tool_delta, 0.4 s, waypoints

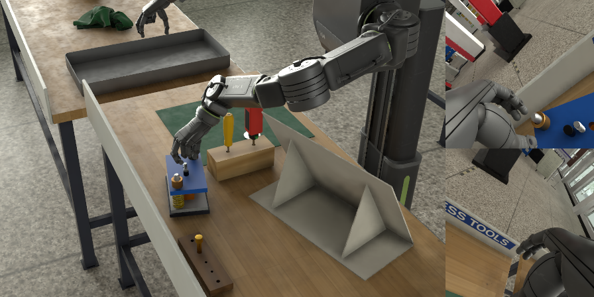R -224 798 1837, 0 100 0, -98 0 -21, 64, tips 13 1 105, 20 77 105, 5 78 106, -8 34 55, -18 33 50. L -100 926 1323, -3 100 -1, 88 3 47, 29, tips 12 -18 105, 20 -60 106, 6 -60 105, -8 -33 56, -17 -33 50. Base. Camera 1093, 0 56 83, 100 1 0

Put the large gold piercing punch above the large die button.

R501500500500500500501t500500500i500500500m500500500r500500500l501500499 L334446539500499457500t500500500i500500500m500500500l500500500
